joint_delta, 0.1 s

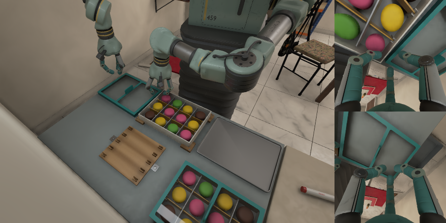R joints 107 83 -115 133 -125 99 -56, 318 -386 119, 0 0 -100, -23 -97 0, 21, tips 0 -19 147, 16 9 146, -16 9 147. L joints 73 -13 -95 99 -141 102 46, 294 -195 46, -1 -13 -99, 82 -57 6, 45, tips 0 30 147, 26 -16 147, -27 -15 147. Torso joints 463. Base. Camera 801 77 553, -60 -28 -75, -40 92 -2

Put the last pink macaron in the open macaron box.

R500500500500500500500501t500500500i500500500m500500500 L504500503501503502499499t500500500i500500500m500500500 B500500500
